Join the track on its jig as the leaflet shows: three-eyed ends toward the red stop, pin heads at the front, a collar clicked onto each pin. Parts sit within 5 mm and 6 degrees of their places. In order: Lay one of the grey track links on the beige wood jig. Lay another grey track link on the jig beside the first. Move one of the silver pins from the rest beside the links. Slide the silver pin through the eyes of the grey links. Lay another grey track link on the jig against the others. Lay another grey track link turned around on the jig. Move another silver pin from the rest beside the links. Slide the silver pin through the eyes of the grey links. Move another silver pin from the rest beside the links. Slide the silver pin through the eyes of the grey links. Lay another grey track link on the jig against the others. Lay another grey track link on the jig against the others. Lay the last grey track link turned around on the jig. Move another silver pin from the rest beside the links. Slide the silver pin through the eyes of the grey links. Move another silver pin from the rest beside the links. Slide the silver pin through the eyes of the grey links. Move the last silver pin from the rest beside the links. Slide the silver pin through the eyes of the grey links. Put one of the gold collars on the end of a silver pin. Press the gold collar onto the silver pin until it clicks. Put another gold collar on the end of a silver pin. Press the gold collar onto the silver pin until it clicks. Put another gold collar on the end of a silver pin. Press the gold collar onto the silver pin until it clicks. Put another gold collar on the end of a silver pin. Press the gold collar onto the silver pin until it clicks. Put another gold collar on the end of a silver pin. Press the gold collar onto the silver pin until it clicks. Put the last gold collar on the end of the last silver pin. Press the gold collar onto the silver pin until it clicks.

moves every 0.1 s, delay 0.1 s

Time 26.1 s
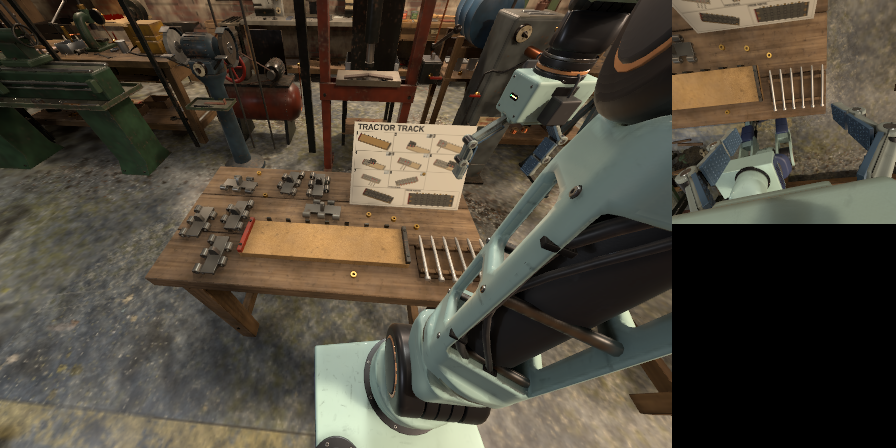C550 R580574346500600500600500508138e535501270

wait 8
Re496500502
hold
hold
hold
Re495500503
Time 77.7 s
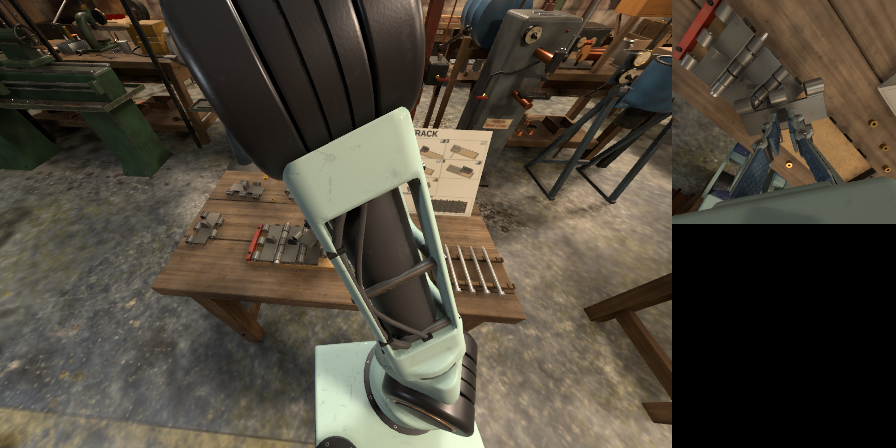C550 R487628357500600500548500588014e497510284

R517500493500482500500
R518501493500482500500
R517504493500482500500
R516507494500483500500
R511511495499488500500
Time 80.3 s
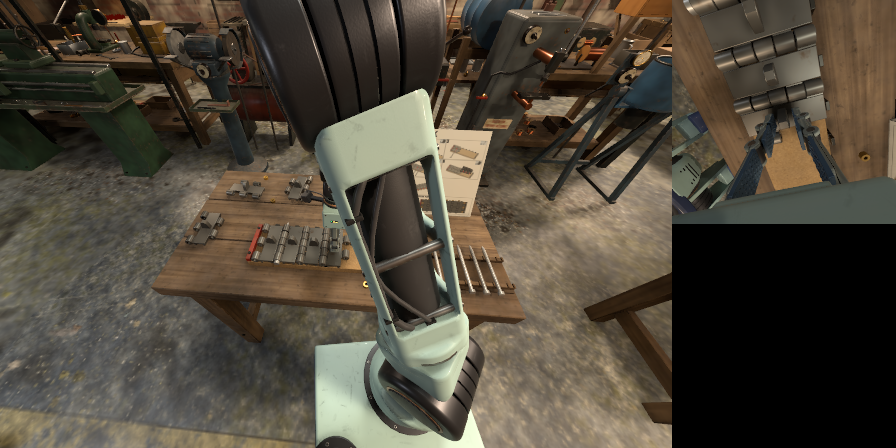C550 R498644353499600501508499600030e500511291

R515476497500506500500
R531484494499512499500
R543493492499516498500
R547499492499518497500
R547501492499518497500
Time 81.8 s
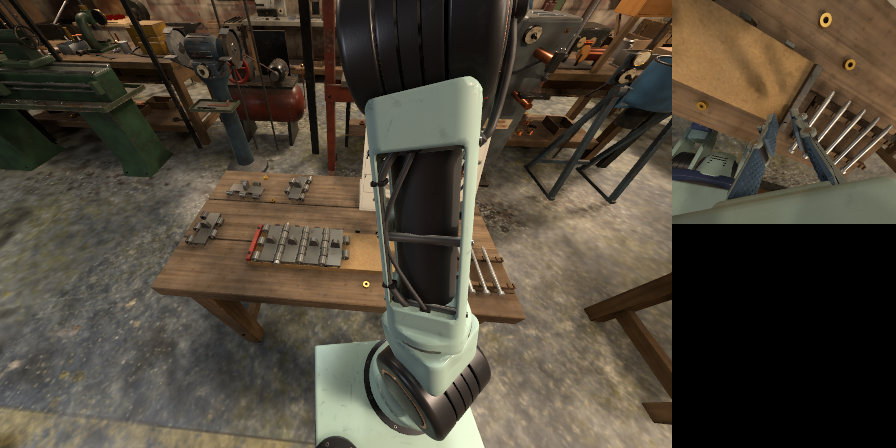C550 R566638341505599491582501557024e515511303

R547502492498518498500e514513528
R546502492498517498500e516515528
R547501492498517498500e520517528
R547501492498518499500e523519528
R546502492498518499500
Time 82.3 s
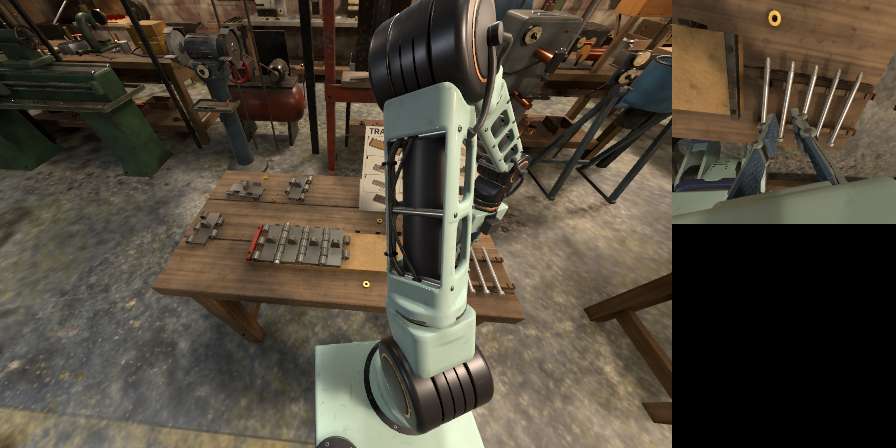C550 R592639336504599485597500526024e525520318

R546503492497517499500
R545503492497517499500
R537506493498514499500
R526509495499510499500
R515508498500506499500
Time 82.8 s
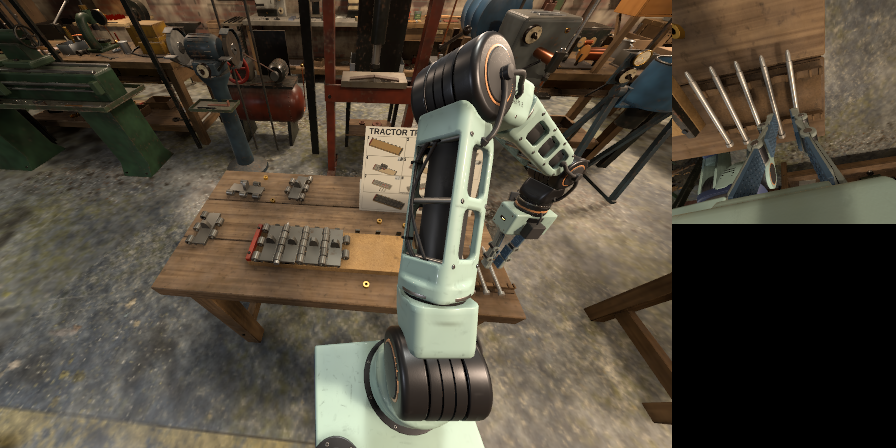C550 R614641332499598480600501495024e541531329

hold
R501500500
hold
hold
R501510499
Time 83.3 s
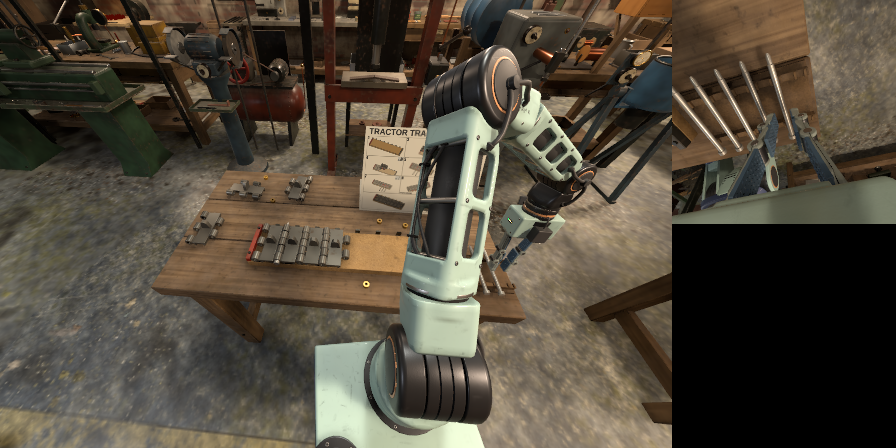C550 R617643332498598480600500492024e543532329

R501520498e504510508
R501521499e504512509
R500516500
R500509499
hold
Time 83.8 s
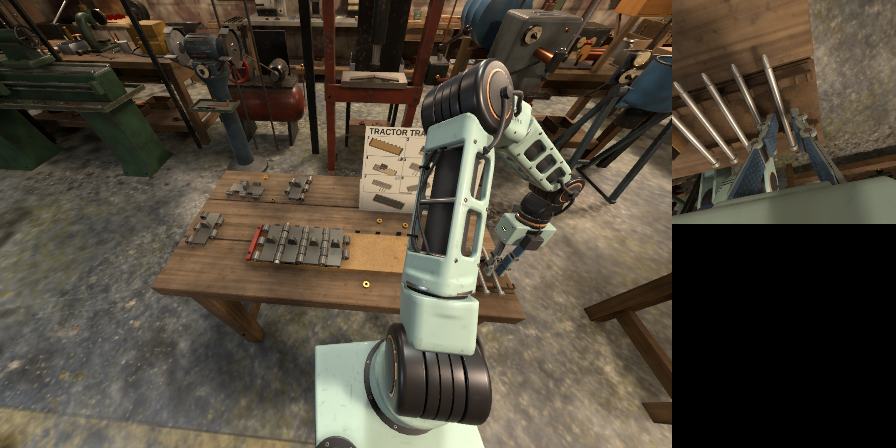C550 R618651331498598480600500492024e545537333

R500500500
R500500501500500500476
hold
hold
hold
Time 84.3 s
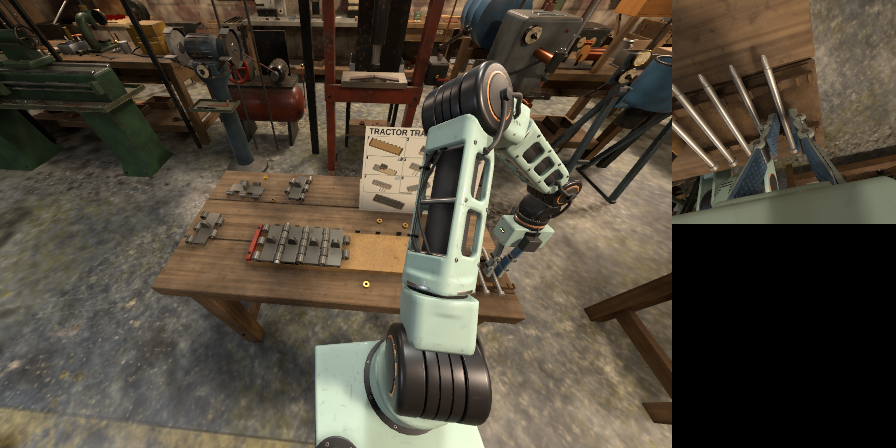C550 R618652332498598480600500492010e545537333

hold
hold
hold
hold
R500489500
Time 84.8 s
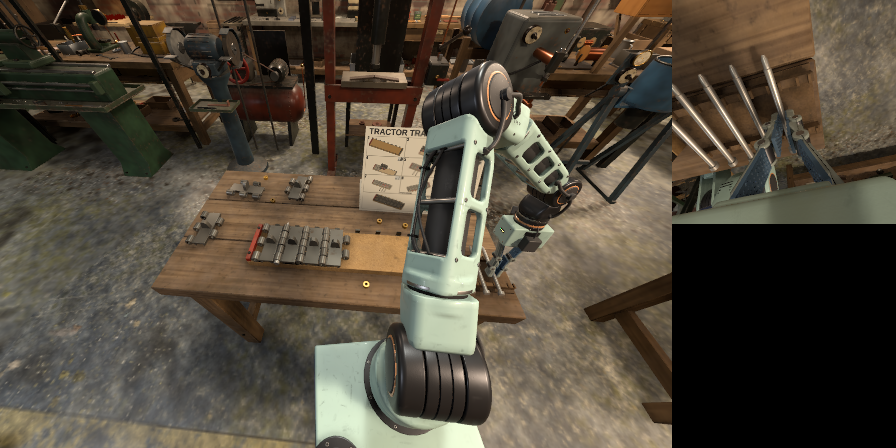C550 R618652332498598480600500492009e545537333

R500477500
R500470500
R500469500
R500474500e493491493
R500482500e495495496
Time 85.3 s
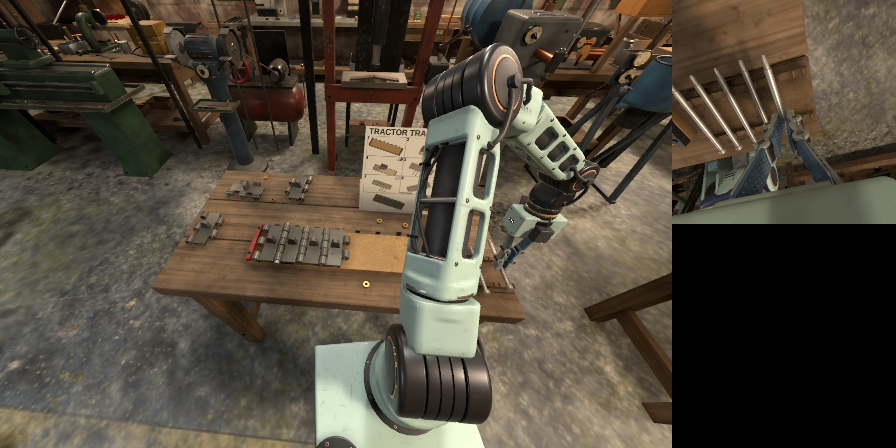C550 R617638332499598481600500492009e541530328

R500491500e498497498
Re500499499
hold
hold
hold
B499495500
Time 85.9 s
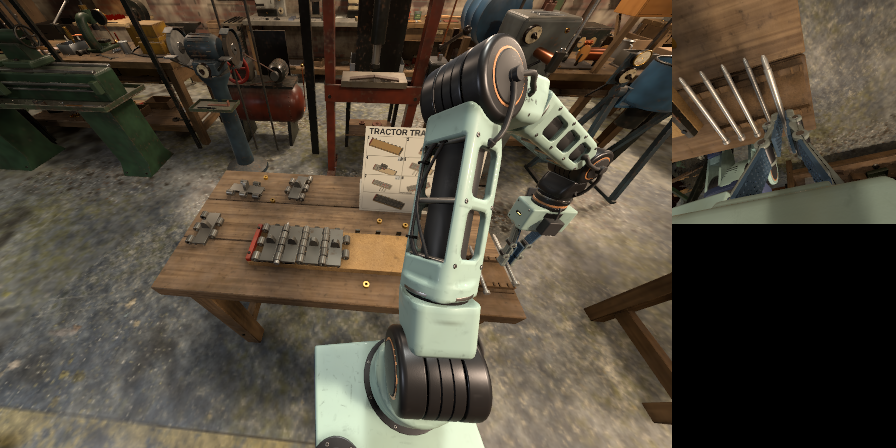C550 R618635331498598480600500492009e541529327

B497487500
B496479500
B495474500
B495472500
B495472500
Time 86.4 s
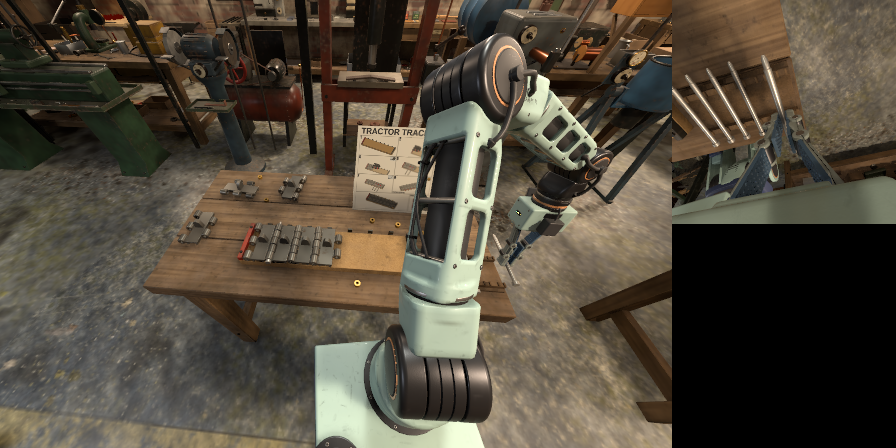C550 R618635331499598480600500492009e543529327

B496476500
B497483499
B498491499
hold
hold
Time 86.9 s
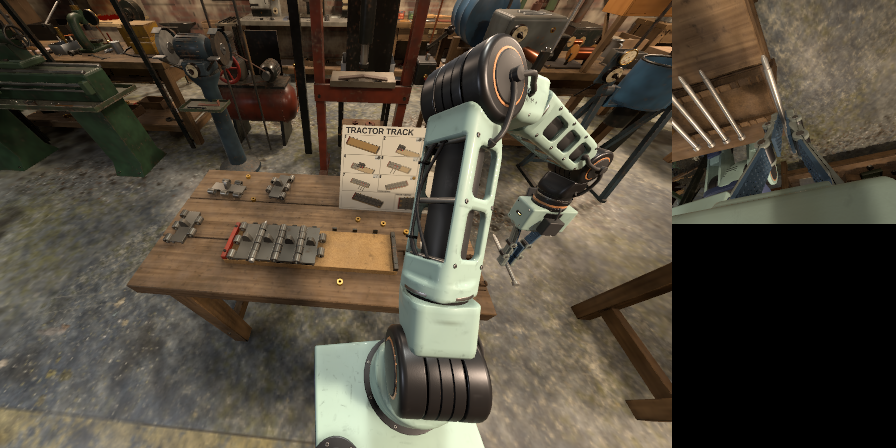C550 R617635331498598480600500492009e541529327

hold
hold
hold
B500501500
B501505500
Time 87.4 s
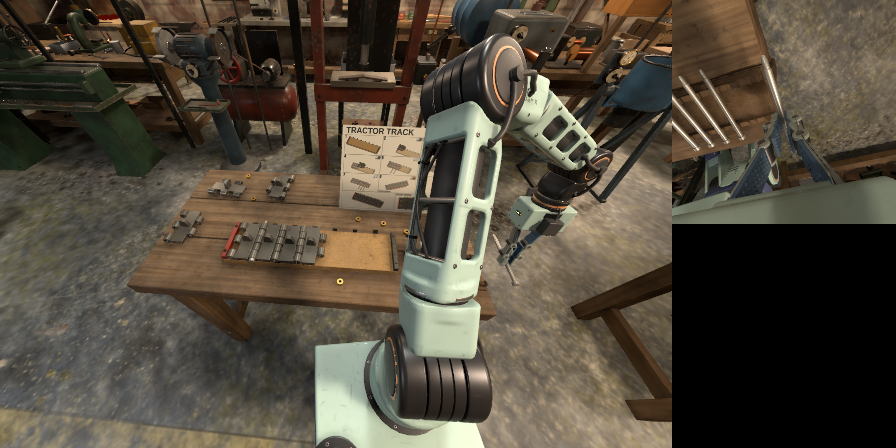C550 R617635331498598480600500492009e541529327

B502513500
B503521500
B504526500
B504528500
B504528500
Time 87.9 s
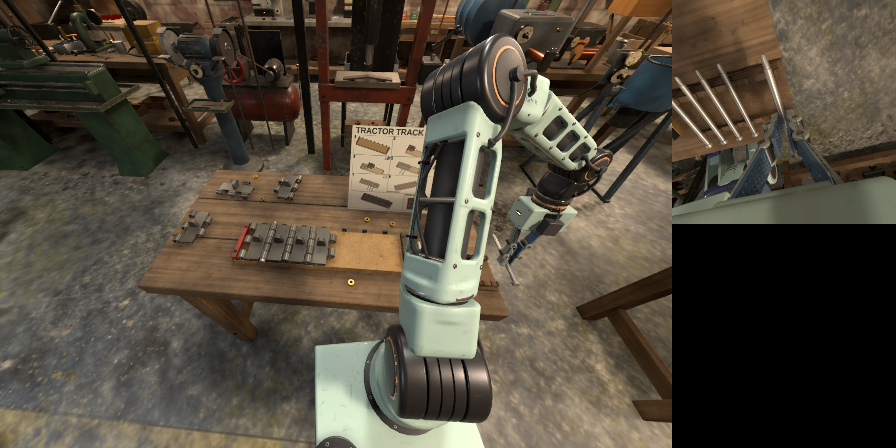C550 R617635331498598480600500492009e541529327

B504525500
B503519500
B502511500
hold
hold
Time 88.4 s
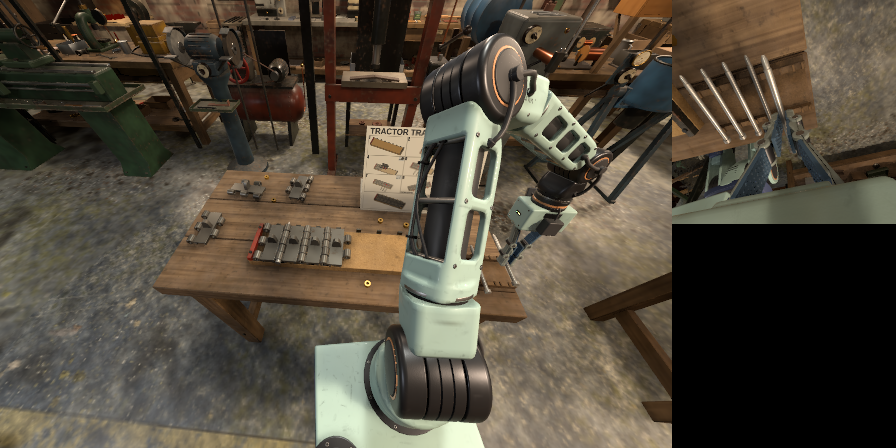C550 R618635331499598480600500492009e541529327

B500500500
B499497500
B498490500
B497482500
B495475500
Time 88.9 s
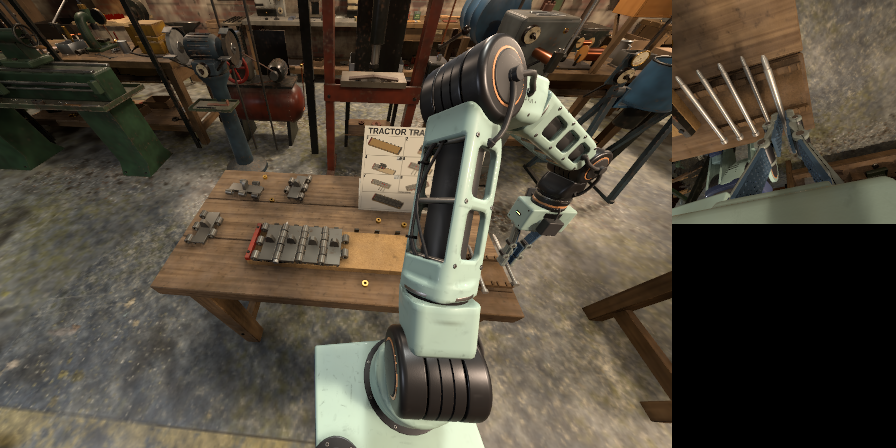C550 R618635331499598480600500492009e541529327

B494472500
B494472500
B495475500
B496480500
B498488500
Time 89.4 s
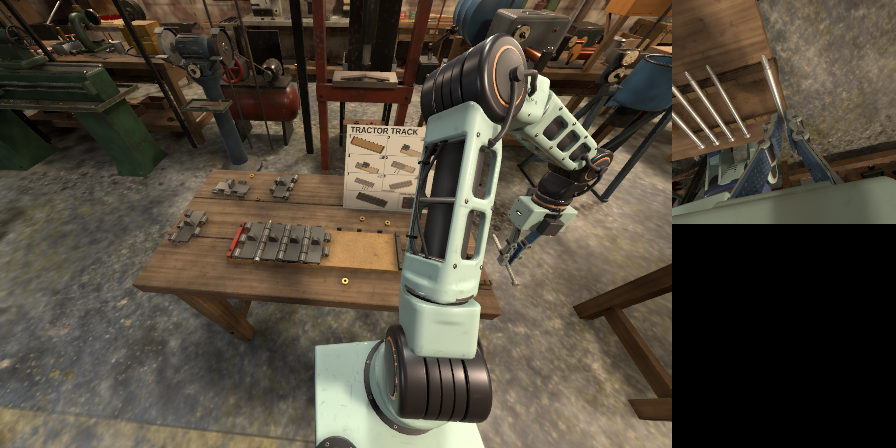C550 R617635331498598480600500492009e541529327

hold
hold
hold
hold
hold
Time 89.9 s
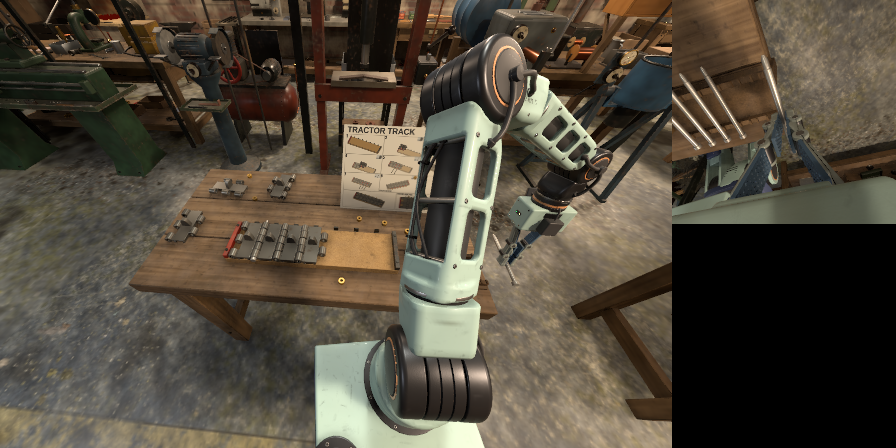C550 R617635331499598480600500492009e541529327

Re502497497
Re508490489
Re514484481
R500500500e517483477
Re517484477
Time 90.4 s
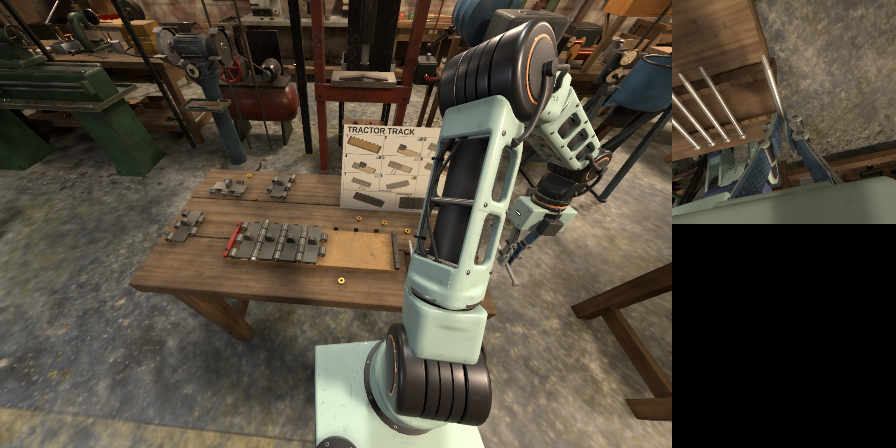C550 R618635331499598480600500492009e546524320

Re517486478
R500499500e516489479
Re516491480
Re516492481
Re516493482
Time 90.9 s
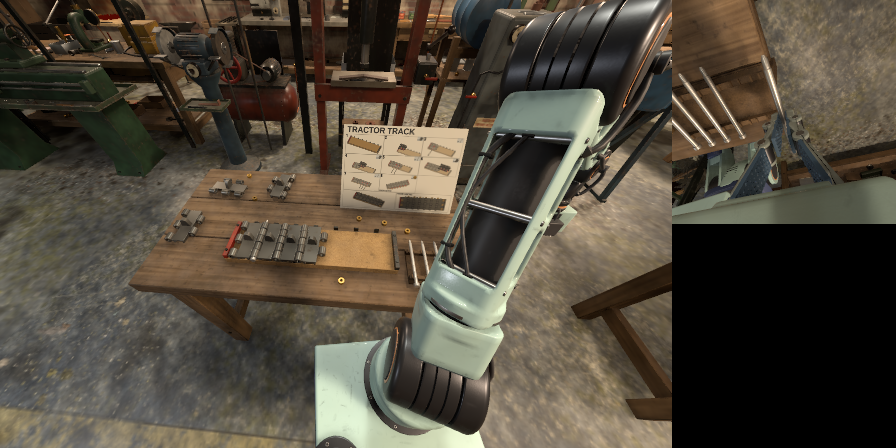C550 R618635331499598480600500492009e555518309

Re516494482
Re515496484
hold
hold
hold
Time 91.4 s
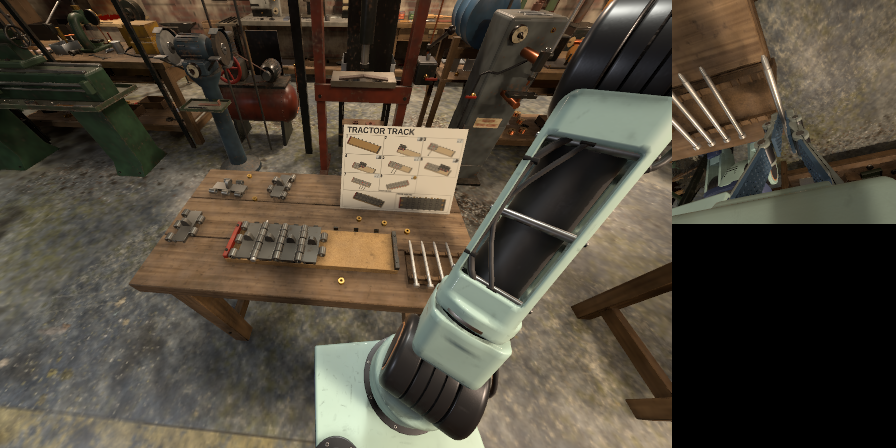C550 R618635331499598480600500492009e560516303

hold
R484500498
R467500497
R456499496
R450500495
R447501494
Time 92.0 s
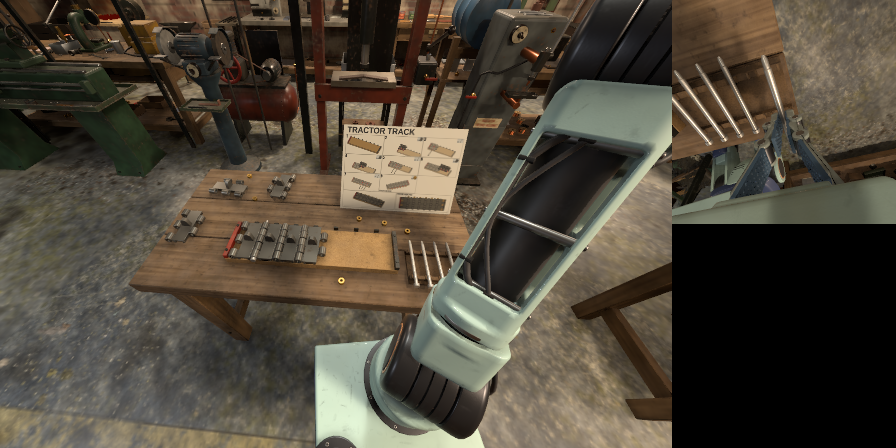C550 R603635330499598481600499492009e551510298

R446501494
R446501494
R446500494
R446500494
R447501495
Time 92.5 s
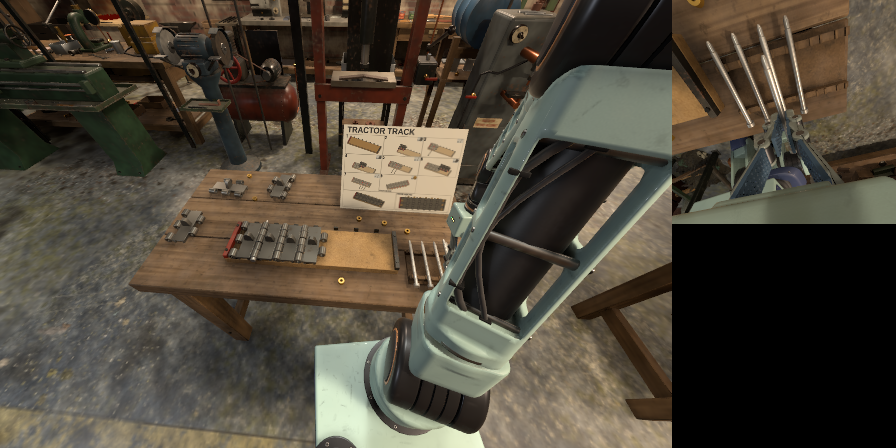C550 R573636327499598481600499492009e539504287

R446501495
R446501494
R445501494
R445500495
R446500495
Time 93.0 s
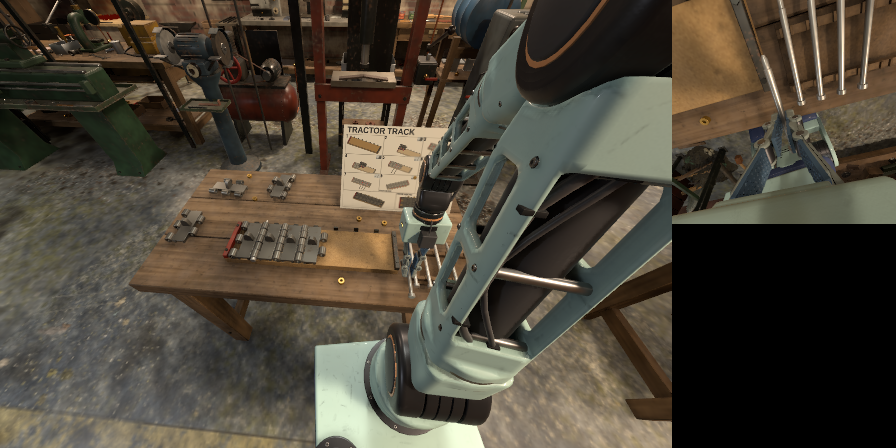C550 R542637324499598481600499492009e532502280

R447501495
R446501494
R445501495
R446501496
R445501496
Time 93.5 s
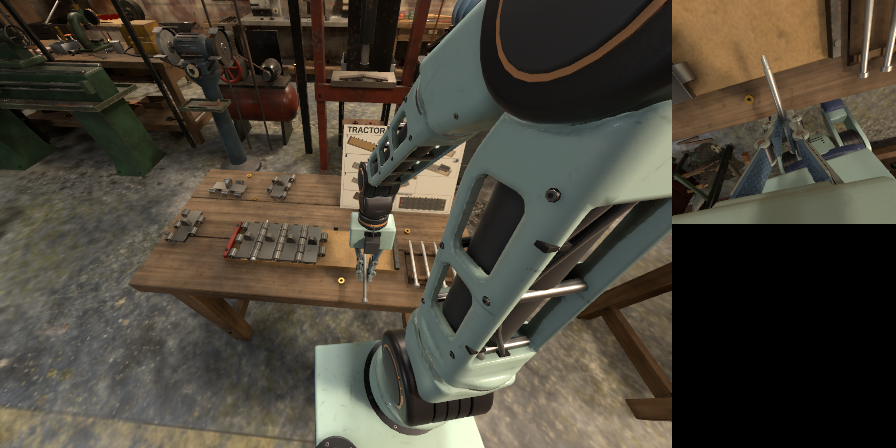C550 R512637320499598481600499492009e526502279

R445501495
R446500495
R445500496
R445501496
R445501496
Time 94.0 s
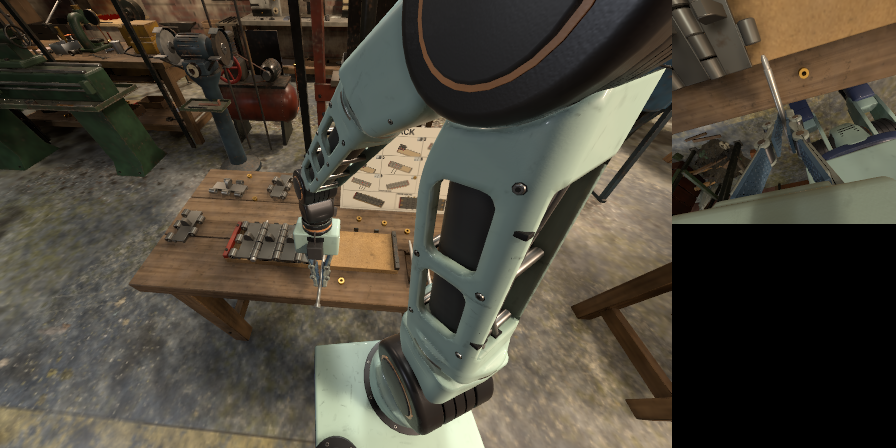C550 R482638317499598481600499492009e518504285

R445501496
R445502496500500501500
R449504496
R462506497
R475507498
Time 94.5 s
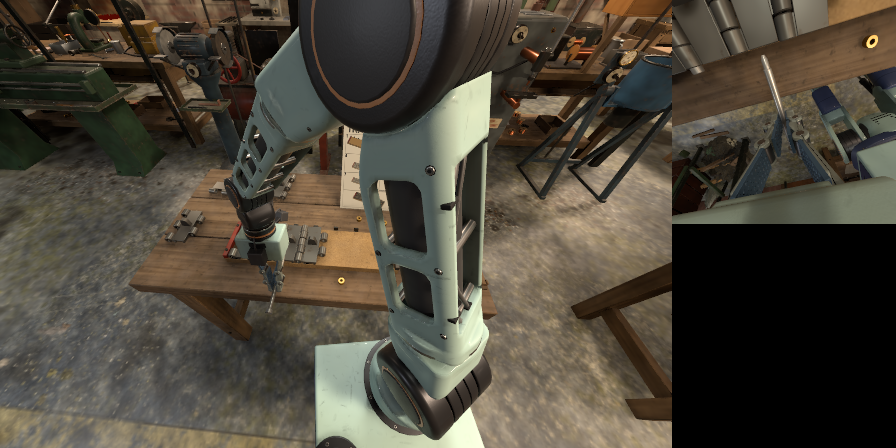C550 R454639314499598480600499492009e505510293

R487505500
hold
hold
hold
R501510502
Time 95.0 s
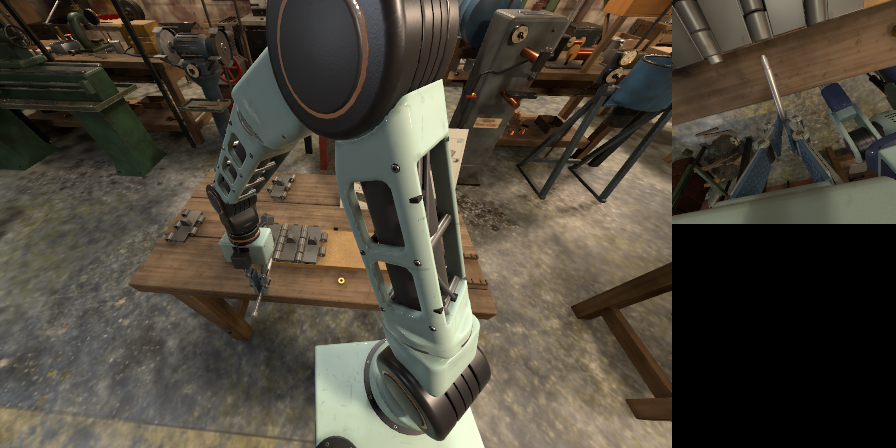C550 R449641314498598480600500492009e503511295

R502520504
R502519507
R502512510
R502505512
R501502515
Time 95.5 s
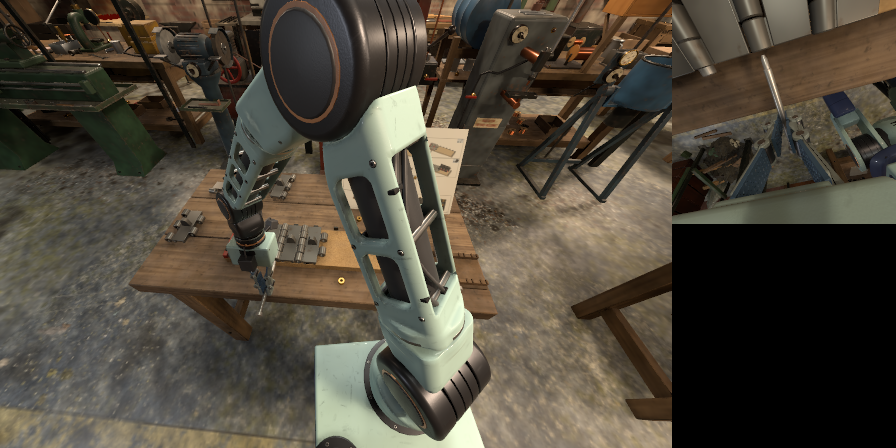C550 R450649318498598480600500492009e500515300

R501500518
R502500520
R502499526
R502500527
R502500525
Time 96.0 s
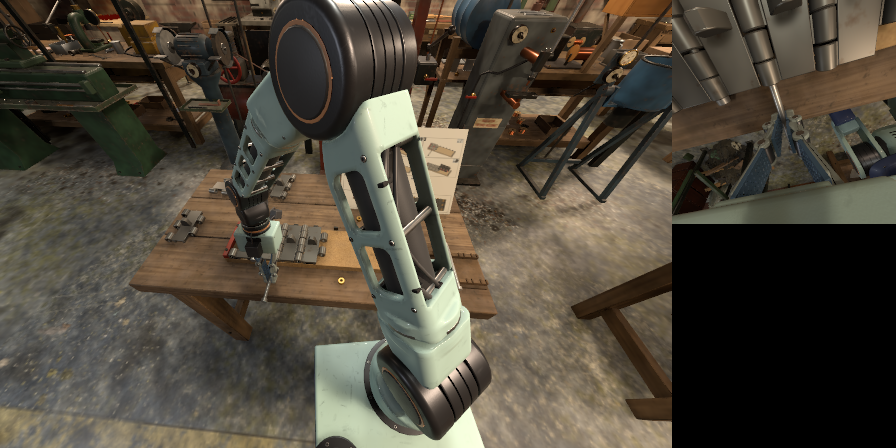C550 R451649329498598480600500492009e500518306

R501500521
R501500511
R500500503
hold
hold
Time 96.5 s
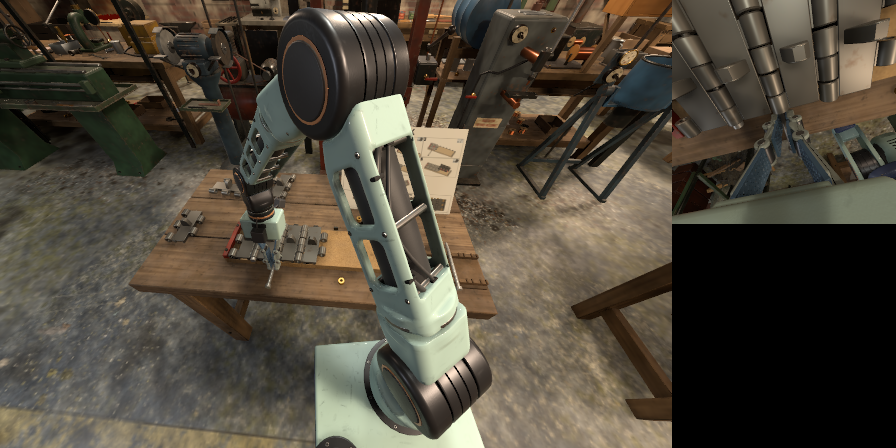C550 R452649336498598481600500492009e500519309

hold
hold
R499500500
hold
hold
R499500500500500500518
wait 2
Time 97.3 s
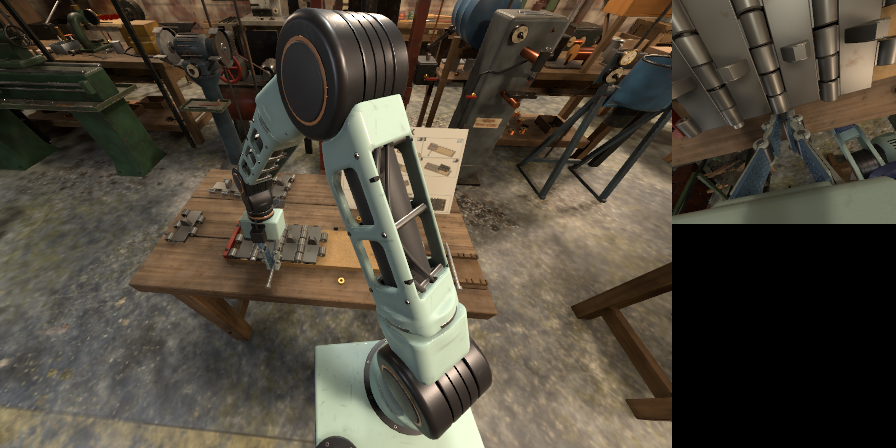C550 R451649336498598481600500492021e500519308

hold
hold
hold
R500499492
R499498478
R497497464
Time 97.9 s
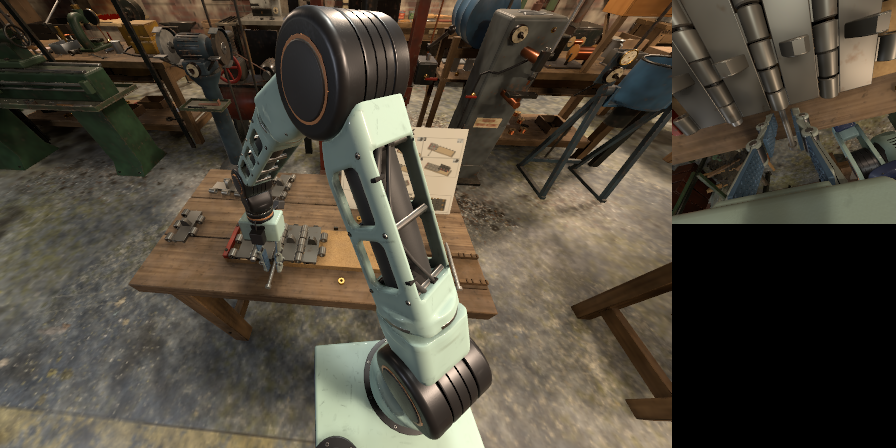C550 R451649332498598480600500492027e500518306

R496495455
R494495459
R491497470
R489499486
R488499501
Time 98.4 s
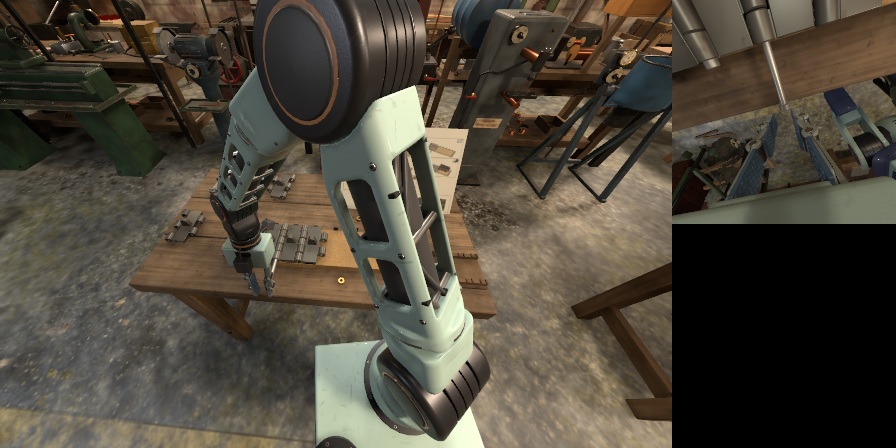C550 R447647314498598481600500492027e499514298

R492500514
R498500522
R502500528e503507515
R502500531
R502501530
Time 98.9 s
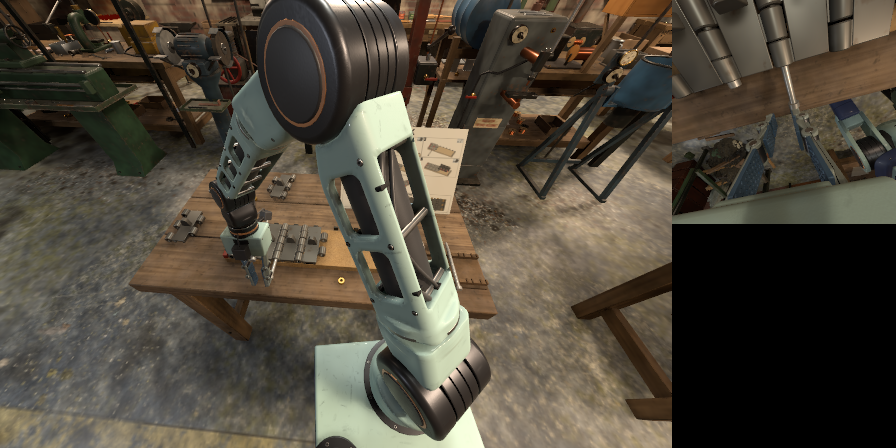C550 R445647326498598480600500492027e498517304

R502501527
R502500522
R502500517
R501500510
R501500505
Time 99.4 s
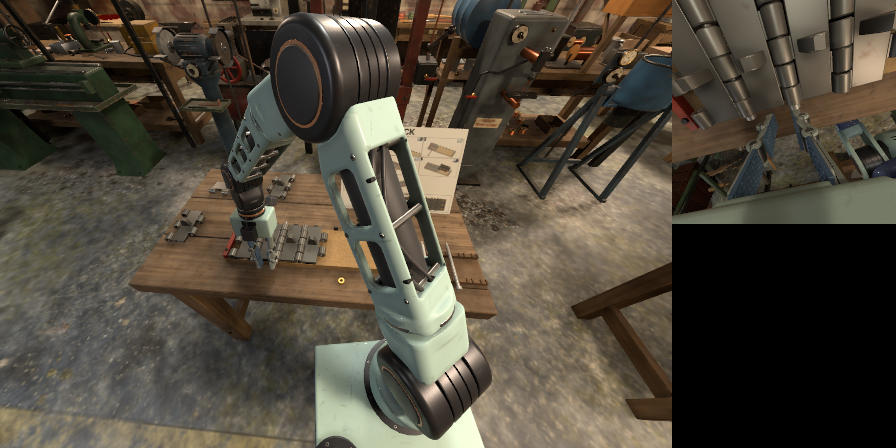C550 R446647337498598480600500492027e499520309

hold
hold
R502487498501500500497
R508476494
R524478492
R541488494
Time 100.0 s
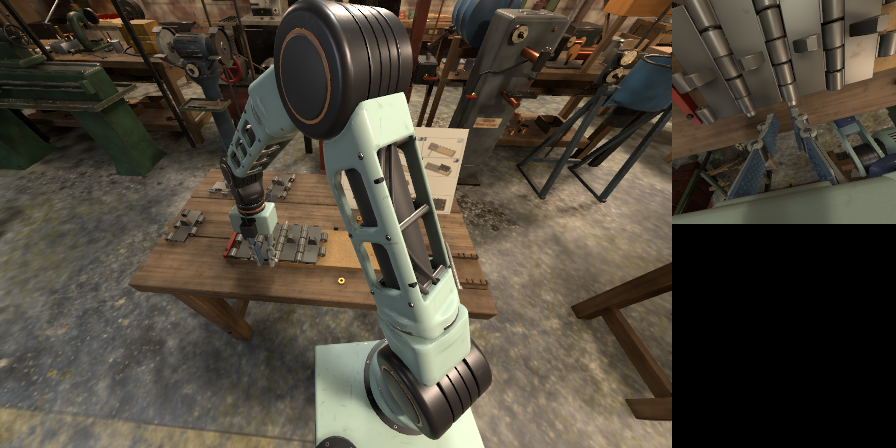C550 R449640335498598481600500492024e504515304

R549495498
R551498500
R551500500
R552501500
R551501500
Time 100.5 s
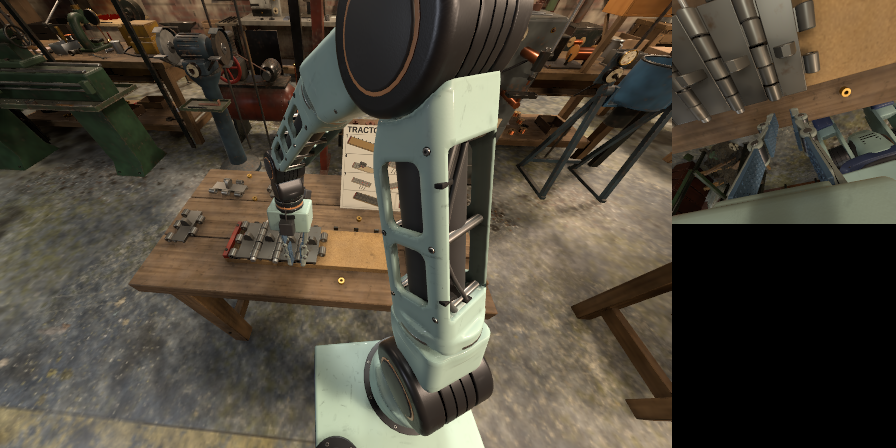C550 R477638334498598481600501492024e517508296

R552500501
R552500501
R552500500
R551501501
R552501501
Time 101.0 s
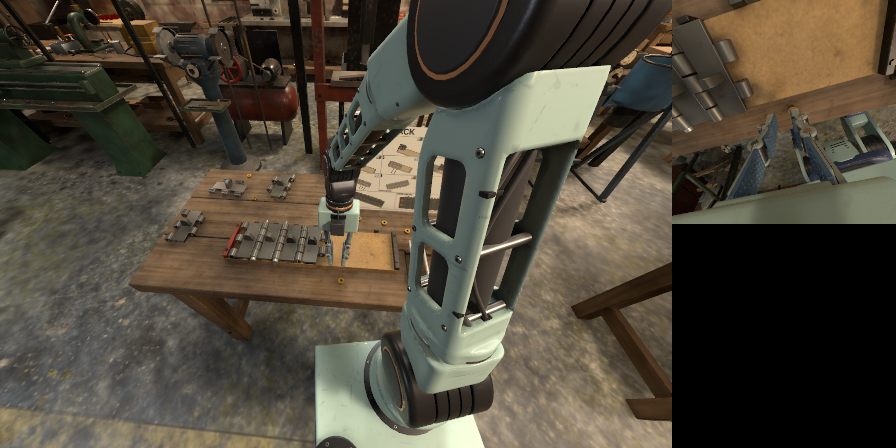C550 R506639334498598481600501492024e526505291

R552500501
R551500500
R551500501
R551501501
R551501501
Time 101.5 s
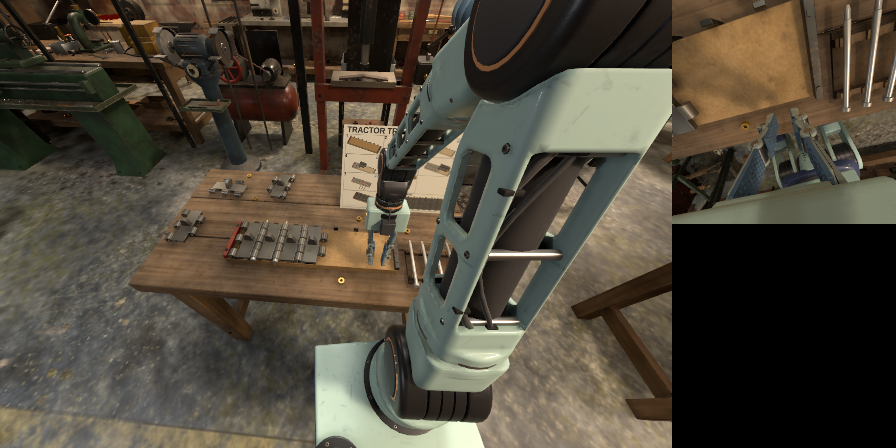C550 R534639335498598481600501492024e533505290

R551500501
R551500501
R552501501
R552501501500500500500
R551501501
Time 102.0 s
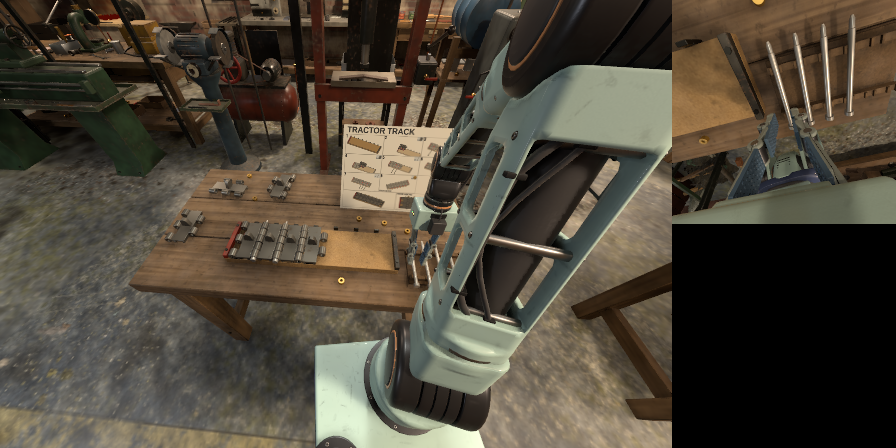C550 R563639335498598480600501492024e542507294

R549502500
R545503501
R535506501
R522509500
R510506500
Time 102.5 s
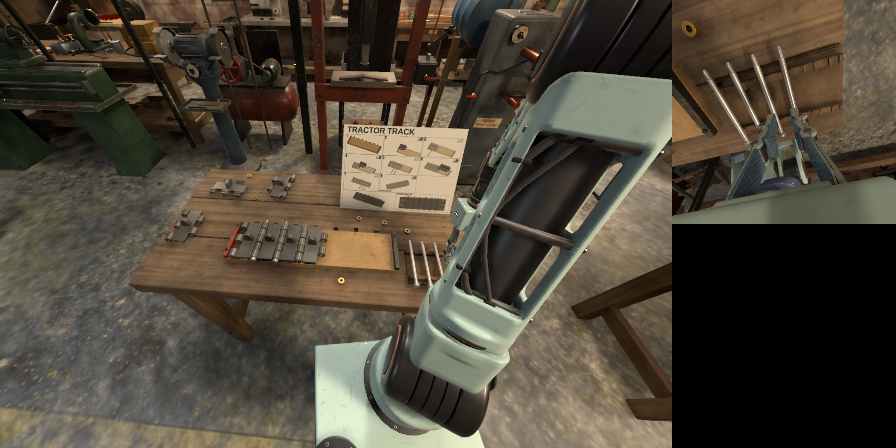C550 R586641335497598480600501492024e551511300

hold
hold
hold
hold
hold
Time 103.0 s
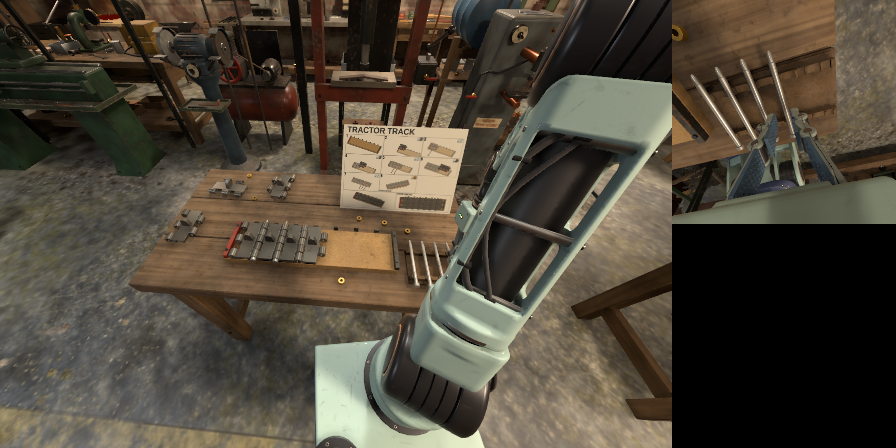C550 R588642335498598480600500492024e551511300

R502510500
R503520500
R502522500
R500517500
R500509500
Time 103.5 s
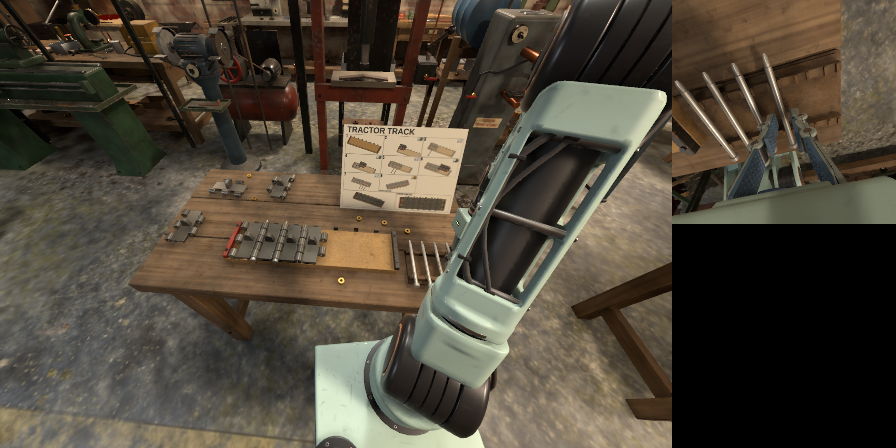C550 R589651335498598480600500492024e554515306

hold
hold
R500500500500500499477
hold
hold
hold
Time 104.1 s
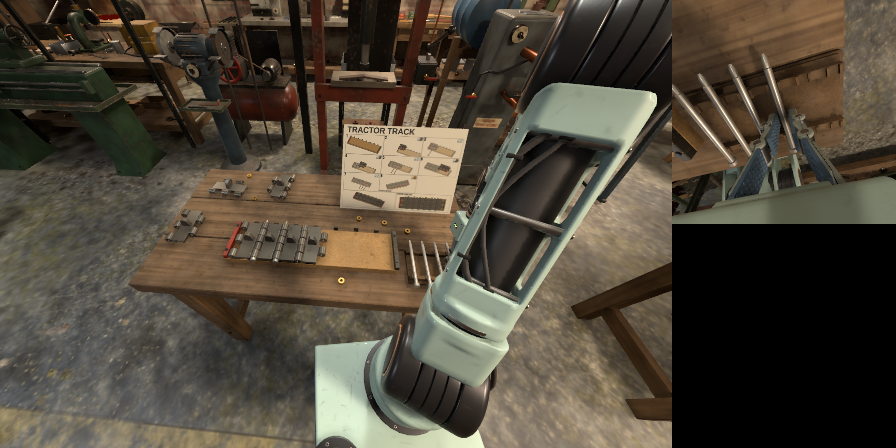C550 R589652335499598480600500492010e554515306

hold
hold
hold
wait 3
R500499501
hold
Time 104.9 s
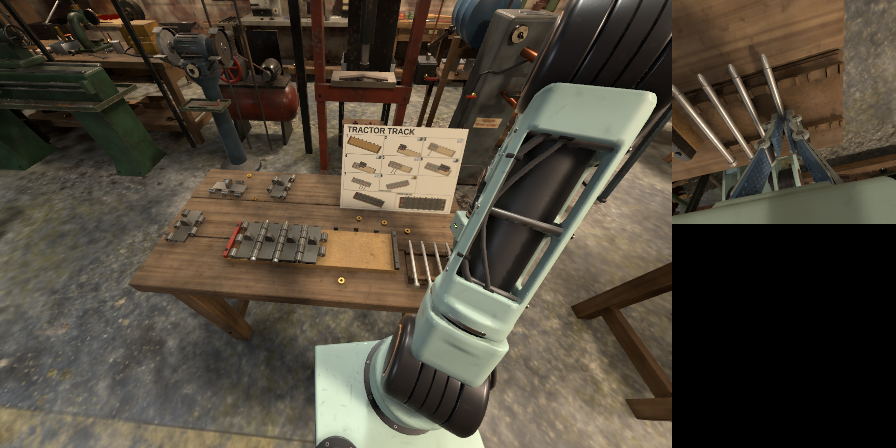C550 R589652335499598480600499492009e554515306

hold
hold
R497486499
R491473498
R474475495
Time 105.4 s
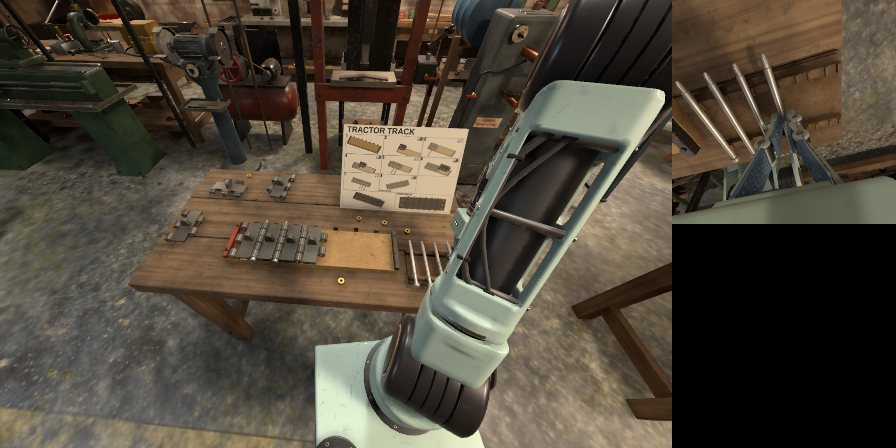C550 R587645335499598481600499492009e551512302

R458486492
R450494491
R448497490
R448498490
R448498490
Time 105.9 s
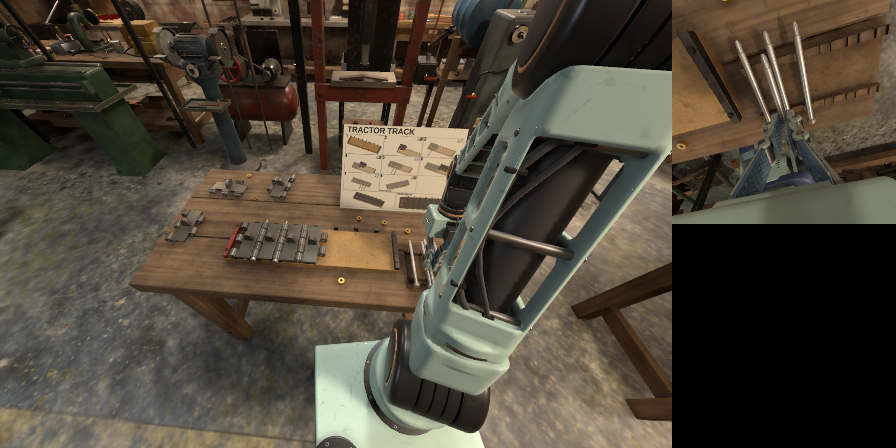C550 R561641330500598481600499492009e539506292

R447498490
R447498490
R447499490
R448499490
R449498490
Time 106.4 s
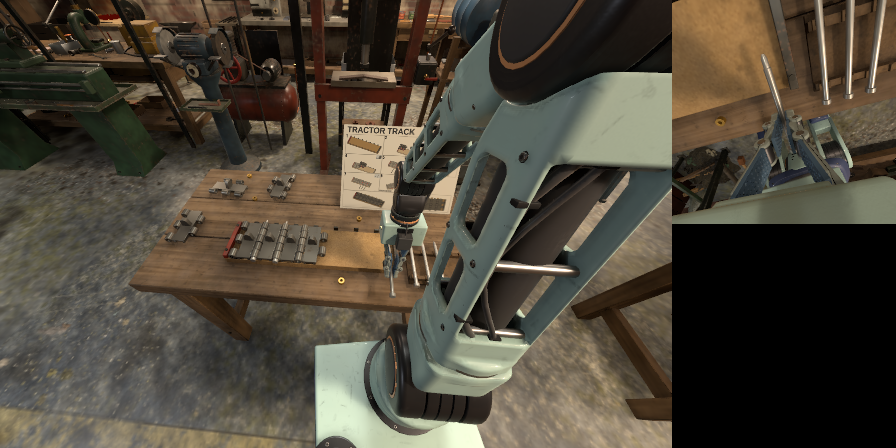C550 R532641325500598481600499492009e531503284

R448498491
R447498491
R448498491
R447498491
R447499491
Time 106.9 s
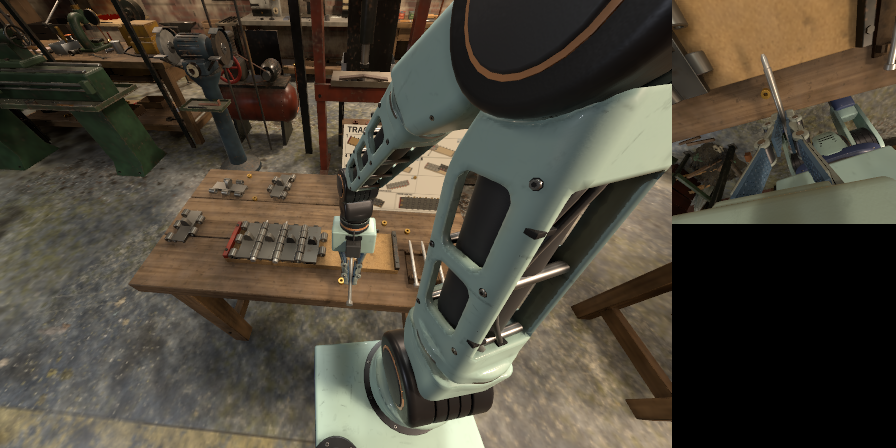C550 R503640319500598481600499492009e525503282

R448499491
R448499491
R448499491
R451501492
R463504494499500501500
